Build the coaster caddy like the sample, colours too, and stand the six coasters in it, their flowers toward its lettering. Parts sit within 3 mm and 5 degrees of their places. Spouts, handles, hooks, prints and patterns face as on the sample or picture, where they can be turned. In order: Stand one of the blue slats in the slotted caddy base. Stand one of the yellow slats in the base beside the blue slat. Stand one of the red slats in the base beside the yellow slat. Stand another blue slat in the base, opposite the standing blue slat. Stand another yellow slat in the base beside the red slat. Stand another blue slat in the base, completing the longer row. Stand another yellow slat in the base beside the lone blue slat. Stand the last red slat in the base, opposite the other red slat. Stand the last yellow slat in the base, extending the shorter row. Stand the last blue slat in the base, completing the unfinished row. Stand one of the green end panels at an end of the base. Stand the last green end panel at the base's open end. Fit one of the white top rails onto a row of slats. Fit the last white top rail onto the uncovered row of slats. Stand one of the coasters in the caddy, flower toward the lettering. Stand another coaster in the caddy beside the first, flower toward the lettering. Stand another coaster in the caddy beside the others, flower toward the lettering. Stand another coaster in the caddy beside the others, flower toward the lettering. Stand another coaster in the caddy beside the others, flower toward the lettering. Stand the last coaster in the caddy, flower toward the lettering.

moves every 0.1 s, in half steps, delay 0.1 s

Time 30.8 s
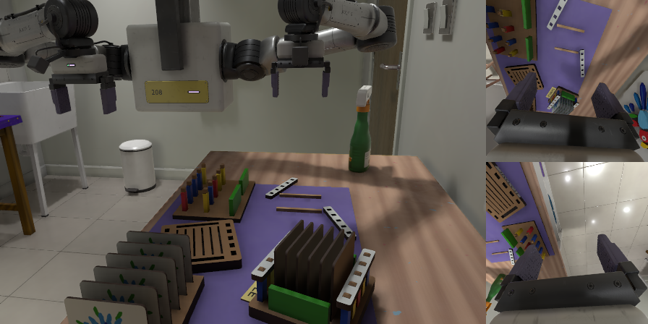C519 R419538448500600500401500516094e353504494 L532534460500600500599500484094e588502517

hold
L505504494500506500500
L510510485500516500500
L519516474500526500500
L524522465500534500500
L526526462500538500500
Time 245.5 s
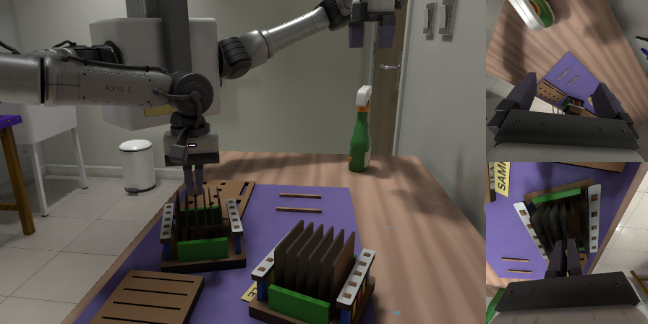C519 R481571416500600500401500487006e408510387 L579512498500600500539500408094e578487577

R524512502
R512512502
R503510500
R499508502
R499504502
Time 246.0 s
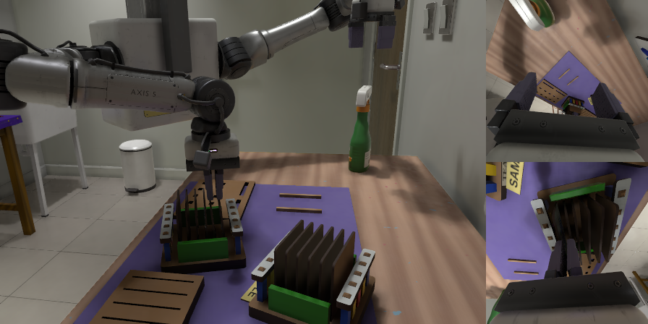C519 R486574417500600500401500487006e411511387 L579512498500600500539500408094e578487577

hold
R503504503
R506504502
R509504502
R509504502
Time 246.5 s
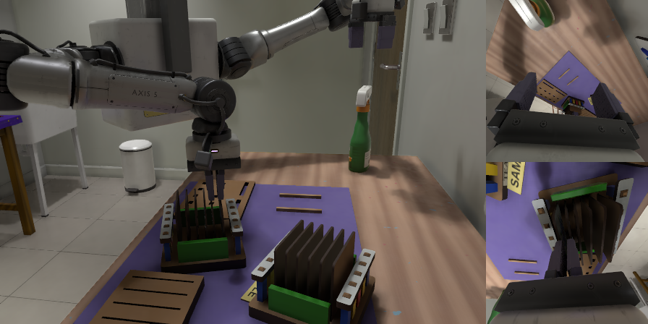C519 R487574417500600500401500487006e412511387 L579512498500600500539500408094e578487577

R507504501
R506504502
R504502501
hold
R500500500
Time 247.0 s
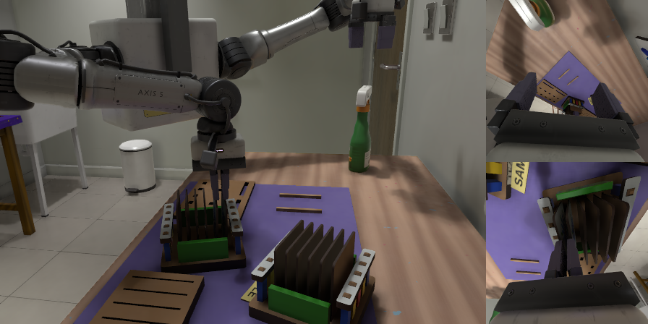C519 R489574417500600500401500487006e414512387 L579512498500600500539500408094e578487577

R502496501
R504490501
R508488499500500500509
R514492501
R517498504
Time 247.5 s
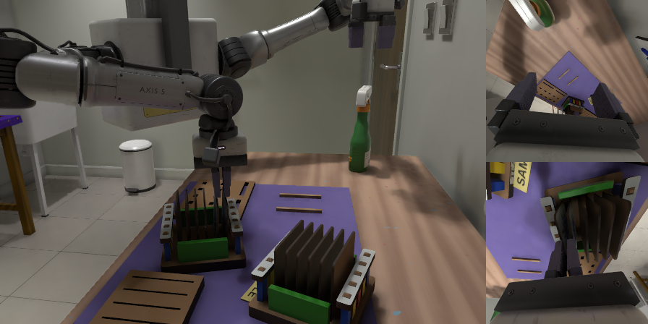C519 R490572417500600500401500487007e416511388 L579512498500600500539500408094e578487577

R513500503
hold
hold
hold
R502504501
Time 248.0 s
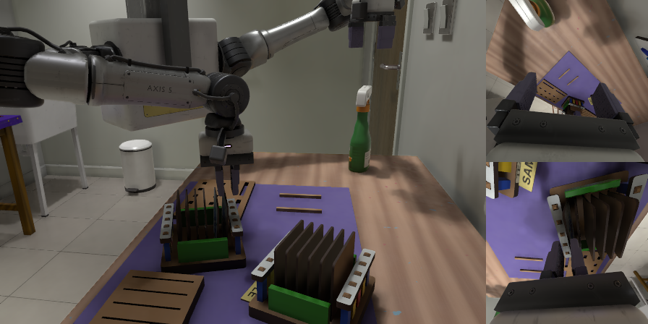C519 R492572417500600500401500487015e417511388 L579512498500600500539500408094e578487577

R503510500500498500500
R503516500
R500520500
R497514500
R496514499
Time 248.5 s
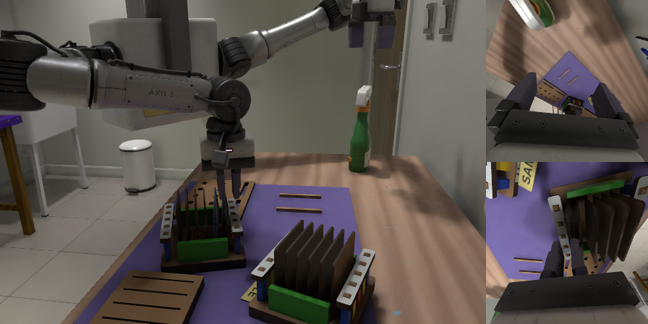C519 R493574417500600500401500486015e418512388 L579512498500600500539500408094e578487577

R493514499
R490514500
R490514500
R493514499
R493514499
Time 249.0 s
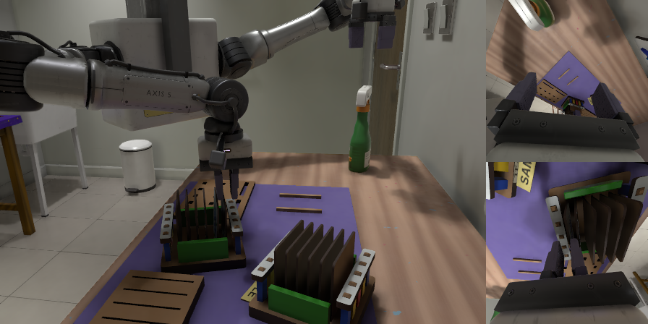C519 R492574417500600500401500486015e417512388 L579512498500600500539500408094e578487577

hold
R493514499
hold
hold
hold
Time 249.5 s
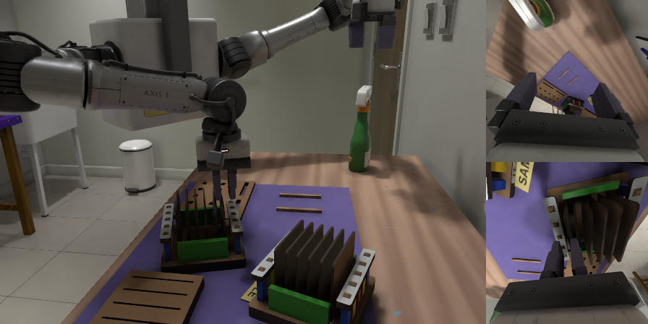C519 R491574417500600500401500486015e416512388 L579512498500600500539500408094e578487577

hold
hold
R499508502
R500504503
R503504503
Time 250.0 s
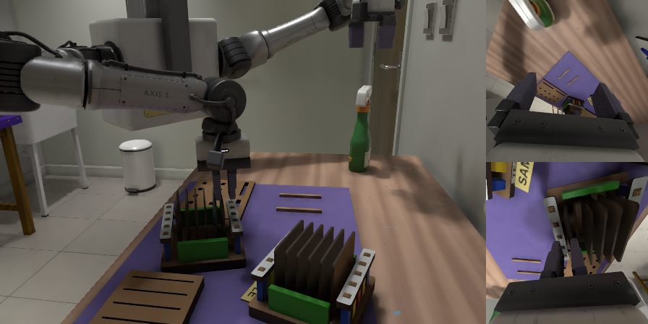C519 R491574417500600500401500486015e416512388 L579512498500600500539500408094e578487577

R506504502
R507502504
R506502502
R504498501
R503496500
